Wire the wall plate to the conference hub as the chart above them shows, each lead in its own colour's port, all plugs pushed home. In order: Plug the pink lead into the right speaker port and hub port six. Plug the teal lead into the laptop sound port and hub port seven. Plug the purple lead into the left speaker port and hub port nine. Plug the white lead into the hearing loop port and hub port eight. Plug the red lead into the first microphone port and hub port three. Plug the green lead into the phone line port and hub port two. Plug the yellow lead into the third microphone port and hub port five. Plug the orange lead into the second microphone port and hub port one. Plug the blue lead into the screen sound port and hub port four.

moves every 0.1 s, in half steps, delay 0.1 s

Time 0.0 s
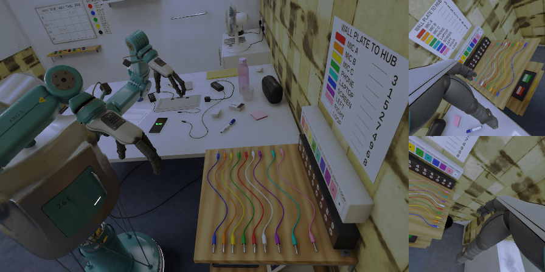C537 R445589355500600500588500453096t515488623i521606624m504606625e373564318 L447602469500600500412500548096t515512623i521394624m504394625e402610517

hold
Lm500502500
Li498500500m500519499
Li496500500m500544485
Li495500500m501556462
Li496500500m502543456
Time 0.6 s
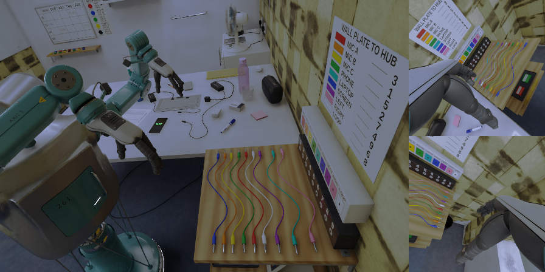C537 R445589355500600500588500453096t515488623i521606624m504606625e373564318 L447602469500600500412500547087t515512623i519395624m504425619e402610517

Lm502520467
hold
Lm500502493
Lm500500495
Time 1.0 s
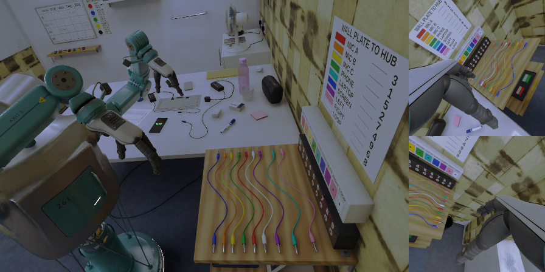C537 R445589355500600500588500453096t515488623i521606624m504606625e373564318 L447602469500600500412500547072t515512623i516395624m506456579e402610517

Rm500498500
Ri498500500m500481499
Ri496500500m500456485
Ri495500500m501444462
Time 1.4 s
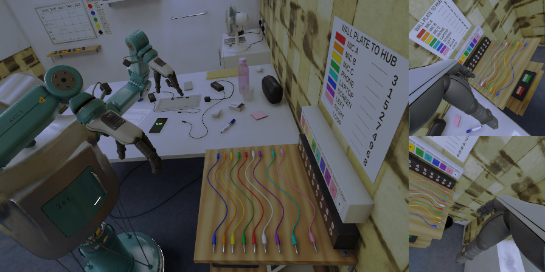C537 R445589355500600500588500453096t515488623i520606624m504595625e373564318 L447602469500600500412500547072t515512623i516395624m506456574e402610517

Rm502457456
Rm502480467
hold
Ri499502499m501498493
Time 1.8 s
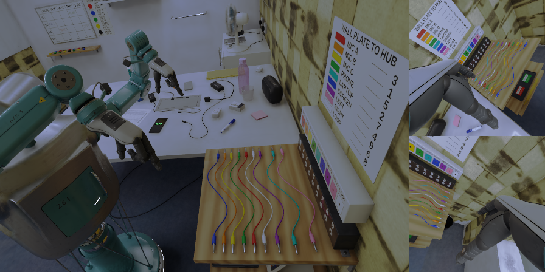C537 R445589355500600500588500453071t515488623i516604624m506544580e373564318 L447602469500600500412500547072t515512623i516395624m506456574e402610517

Ri499498500m500500495 Li500503501
Rt500506501i499493501 Lt500494501i500511501
Rt500511501i500489500 Lt500489502i500516500
Rt500512501i500492499 Lt500488501i500514496
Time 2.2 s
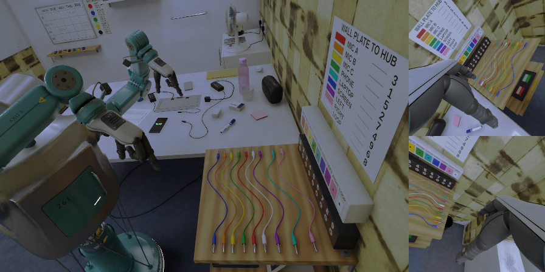C537 R445589355500600500588500453064t515491624i515596627m506544574e373564318 L447602469500600500412500547065t515509624i516402625m506456574e402610517

Rt500511499 Lt500489500i500512489
Rt500511494i500494491 L500498500t500490494i501512484
Rt500513486i500489483 Lt500489488i501511487
Rt501511484i501489484 L500500500t501488483i501510492
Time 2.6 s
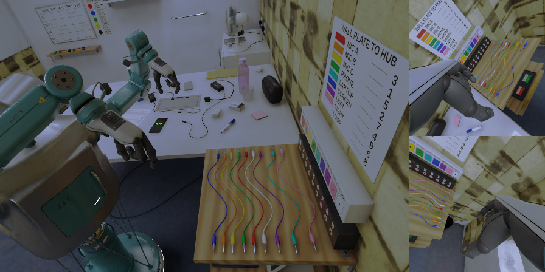C537 R445589355500600500588500453043t515507622i515586622m506544574e373564318 L447601469500600500412500547040t516494622i516421612m506456574e402610516

Rt501509487i501490489 Lt501490487i501509498
Rt501511494i501490497 Lt501489492i501511500
Rt501510497i501490499 Lt500490497i500505500
Rt501512499i501489500 Lt501489499i501505500
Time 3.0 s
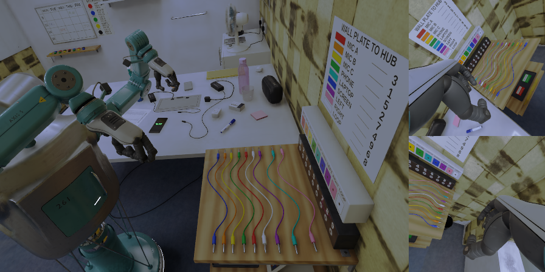C537 R445589355500600500588500453023t517520607i517572608m506544574e373564318 L447601469500600500412500547021t517481607i517433608m506456574e402610516

Ri501495500 Lt501491500i501503500
Ri500496500 Lt501494500i500503500
Rt500503500i500498500 Lt500501499i500503499
Rt500499499i501493498m500500499 Lt500495496i501510495m500500498
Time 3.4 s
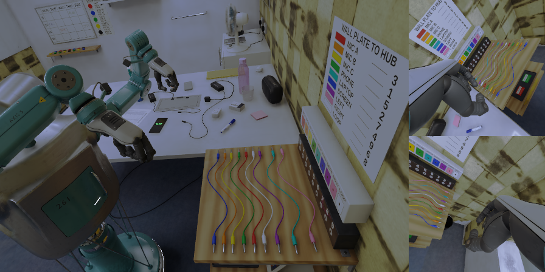C537 R445589355500600500588500453009t518530606i518565608m506544574e373564318 L447601469500600500412500547009t518470607i518436608m506456574e402610516

Rt500497500i500499500m500500501 Lt500499500i500501500m500500501
Rt500500499i500499500m500500501 Lt500499500i500500501m500500501
Rt501508497i501494497m500500498 Lt500501502i499495503m500500501
Rt500502500i500501500m500501500
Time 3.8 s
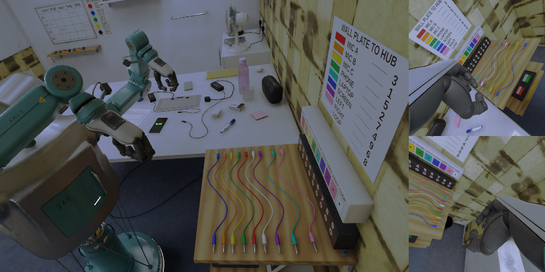C537 R445589355500600500588500453008t517529606i518562608m506543575e373564318 L447601469500600500412500547006t518469606i518439607m506457574e402610516

Rt500500501m500500501
Rm500500501
hold
R500498500
R500494500 L500496500
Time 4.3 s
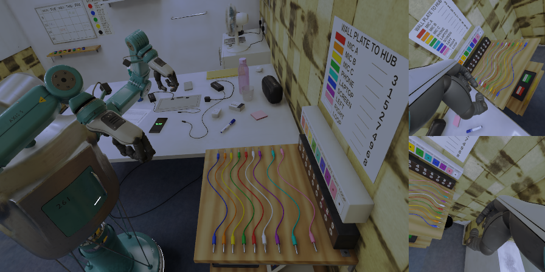C537 R445589355500600500588500453007t518531606i518563607m506544574e373564318 L447601469500600500412500547007t518469607i518437608m506457574e402610516

R497482501e511504501 L497484501e515494494
R496468503e515500502 L496468503e517482494
R496454503e512488507 L497454501e511464497
R497446501498500499500e508480514 L497448501e508454498
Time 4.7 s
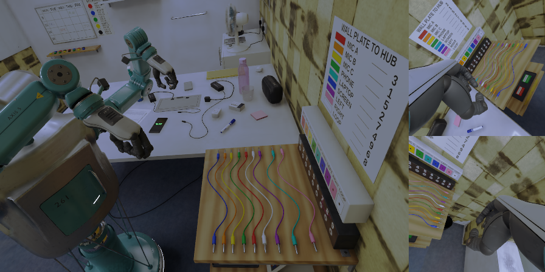C537 R445584355500600500588500453007t518531606i518563607m506544574e375564318 L447598469500600500412500547007t518469607i518437608m506457574e405608516

R500444500e505476516 L500444500500500500500e509450496
R503450499e503474515 L503448499e504450497
R500454500e501472514 L501452498e497452501
R500458500e500474512 L500458500e496456503
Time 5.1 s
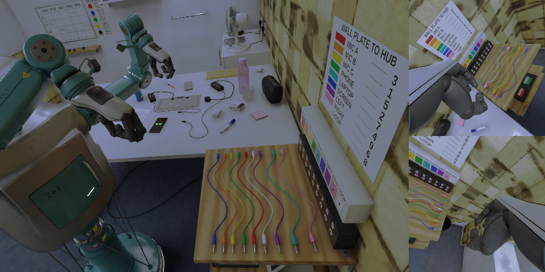C537 R444573355501600500588499453007t518531606i518563607m506544574e376559321 L447586469500600500412500547007t518469607i518437608m506457574e406598515

R502460501e500472512 L500460500e496458503
R503458499e500472512 L501458498e496456503
R501458498e502474513 L501456498e496454503
R501462498e504478514 L503460499e496458503
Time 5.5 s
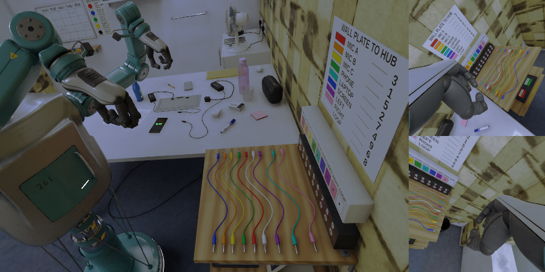C537 R444563355501600499588499453007t518531606i518563607m506544574e376553324 L447577469500600500412500548007t518469607i518437608m506457574e406588515

R503474499502500501500e506486510 L503472499e497468501
R503488499e508500507 L503486499e500484500
R503498499e507508504
hold
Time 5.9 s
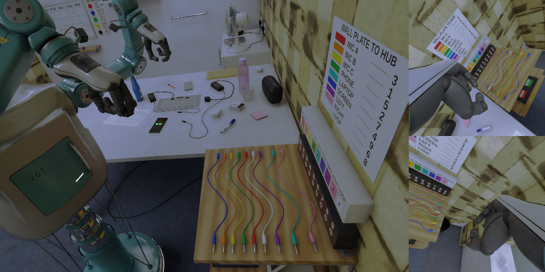C537 R445558355500600500588500453007t518531606i518563607m506544574e377550326 L447571469500600500412500547007t518469607i518437608m506457574e405581516

hold
hold
hold
L500500500 B504500502
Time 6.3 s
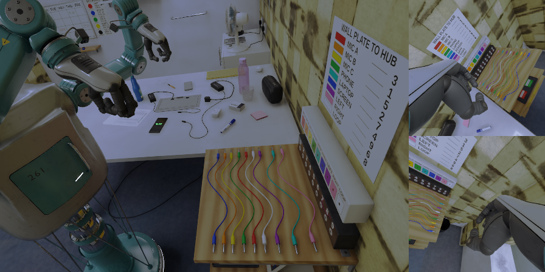C537 R445558355500600500588500453007t518531606i518563607m506544574e378551327 L447571469500600500412500548007t518469607i518437608m506457574e405581516

B512501508
B523502516
B533504523
B543505529
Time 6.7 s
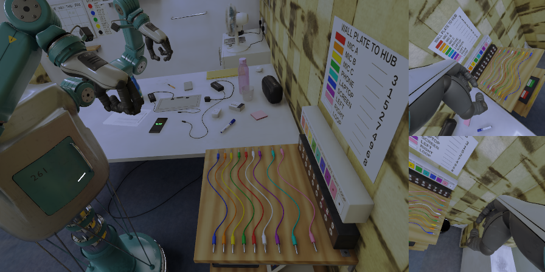C537 R450557356500600500589500455007t518531606i518563607m506544574e384551326 L450570470501600500411501545007t518469607i518437608m506457574e407581515

B551506535
B557507540
B561507542
B564508544
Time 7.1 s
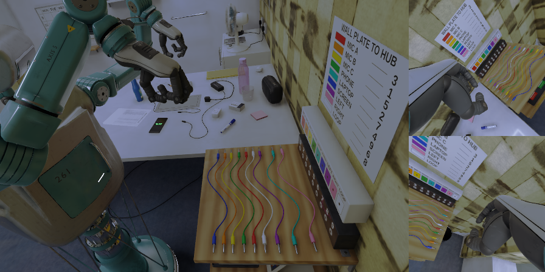C537 R471558360500600500593500463007t518531606i518563607m506544574e412551325 L461571474500600500407501537007t518469607i518437608m506457574e415581516

B565508545
B564508544
B561508542
B557507539
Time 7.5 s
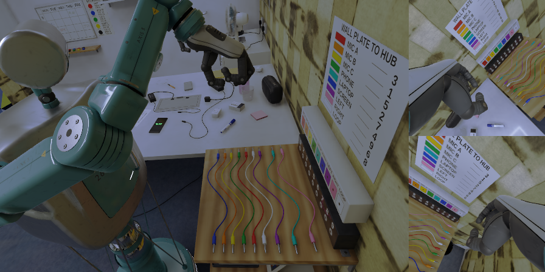C537 R507558372500600500597500477007t518531606i518563607m506544574e449551327 L479571482500600500403500523007t518469607i518437608m506457574e426581517

B550506535
B542505530
B534504524
B524502516
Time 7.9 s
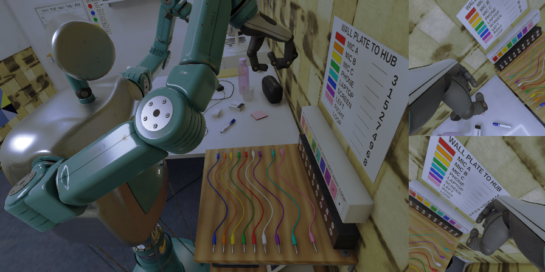C537 R531558384500600500599500488007t518531606i518563607m506544574e478551333 L492571491500600500401500512007t518469607i518437608m506457574e434581519

B513501509
hold
hold
hold
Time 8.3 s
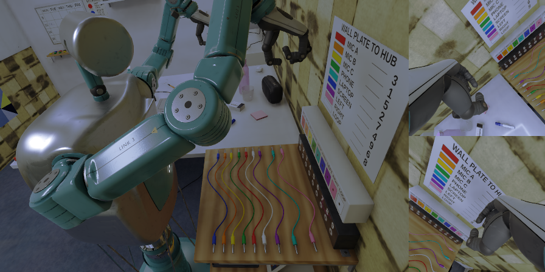C537 R538558388500600500600500492007t518531606i518563607m506544574e487551336 L495571494500600500400500509007t518469607i518437608m506457574e437581520

hold
hold
hold
hold
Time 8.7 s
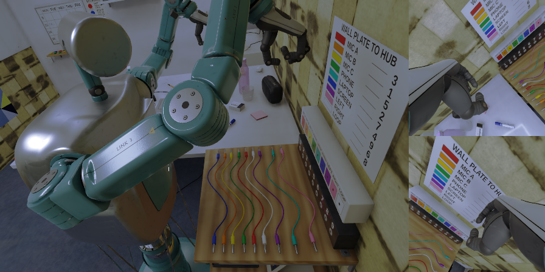C537 R537558388500600500600500491007t518531606i518563607m506544574e487551336 L494571494500600500400500509007t518469607i518437608m506457574e437581520

hold
hold
R500502500
R504508497498500499500
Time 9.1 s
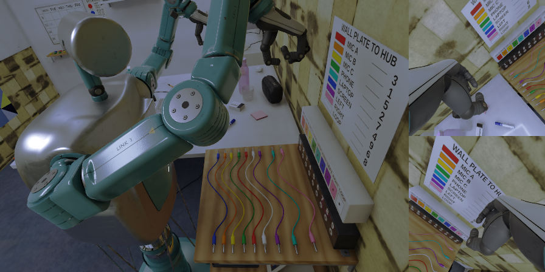C537 R537558388500600500600500491007t518531606i518563607m506544574e487551336 L494571494500600500400500509007t518469607i518437608m506457574e437581520

R513520493496498500500
R520538488492496498500e513530493
R527554485490496497500e518550492
R531570481488494498500e521562491
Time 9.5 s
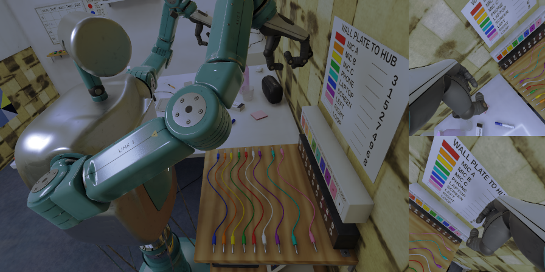C537 R540562387501600497600499493007t518531606i518563607m506544574e488554335 L494571494500600500400500509007t518469607i518437608m506457574e437581520

R533584477483494497500e518570487
R532600475480492496500e517588486
R529608473480490496500e513598484
R520614472480490496500e505604482
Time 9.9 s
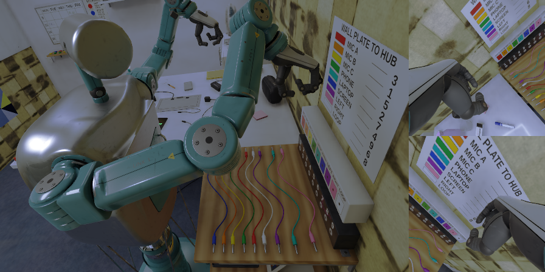C537 R547580382503599485600496498007t518531606i518563607m506544574e492570332 L494571494500600500400500509007t518469607i518437608m506457574e437581520

R511624472478488495500e498614483
R505622471476488494500e488618484
R493620467475488495500e477618483
R484616463476488498500e469614483
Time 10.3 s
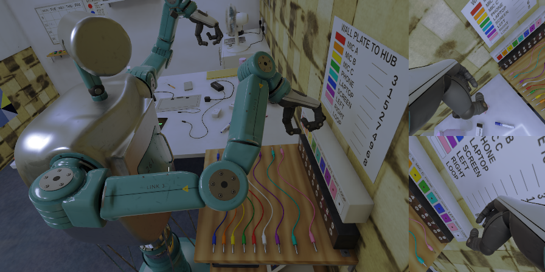C537 R550605375509595470599493507007t518531606i518563607m506544574e492593329 L494571494500600500400500509007t518469607i518437608m506457574e437581520

R477608460475486500500e460608482
R469602457475486500500e452602483
R464590457474488502500e446592482
R460578457474490502500e446582486
